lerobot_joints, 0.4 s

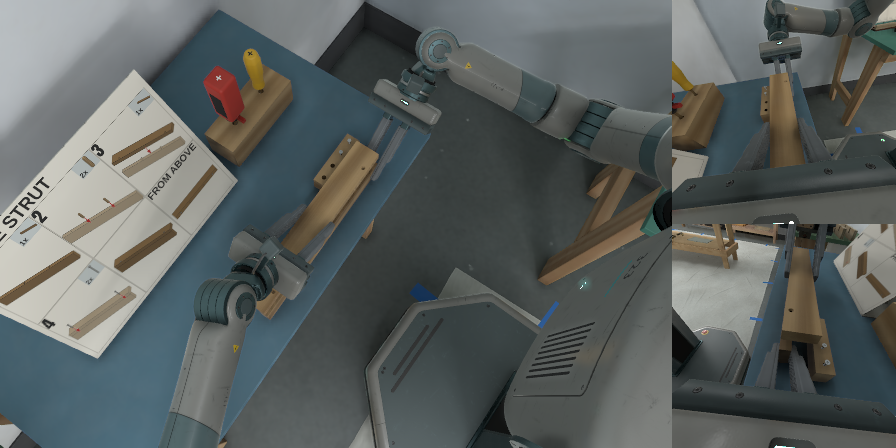R joints 13 29 -12 100 -97 89 -70, 502 -160 20, -4 80 -60, 100 5 0, 18. L joints 47 43 -71 112 -94 41 -37, 510 7 87, 4 -81 -58, -100 -5 -1, 50. Torso joints 736. Base. Camera 295 220 1002, 19 -24 -95, -80 -60 0
{"right_j1.pos": 13.1, "right_j2.pos": 29.2, "right_j3.pos": -12.4, "right_j4.pos": 100.3, "right_j5.pos": -97.1, "right_j6.pos": 88.9, "right_j7.pos": -69.6, "right_grip.pos": 14, "left_j1.pos": 47.4, "left_j2.pos": 42.8, "left_j3.pos": -71.2, "left_j4.pos": 112.2, "left_j5.pos": -93.9, "left_j6.pos": 41.4, "left_j7.pos": -36.6, "left_grip.pos": 39, "t1.pos": 736.1, "forward.pos": 0.0, "left.pos": 0.0, "turn_left.pos": 0.0}

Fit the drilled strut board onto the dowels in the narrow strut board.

{"right_j1.pos": 13.0, "right_j2.pos": 29.1, "right_j3.pos": -12.2, "right_j4.pos": 100.0, "right_j5.pos": -96.8, "right_j6.pos": 88.9, "right_j7.pos": -69.9, "right_grip.pos": 0, "left_j1.pos": 47.1, "left_j2.pos": 42.6, "left_j3.pos": -71.3, "left_j4.pos": 111.7, "left_j5.pos": -93.9, "left_j6.pos": 41.2, "left_j7.pos": -37.0, "left_grip.pos": 31, "t1.pos": 736.0, "forward.pos": 0.0, "left.pos": 0.0, "turn_left.pos": 0.0}
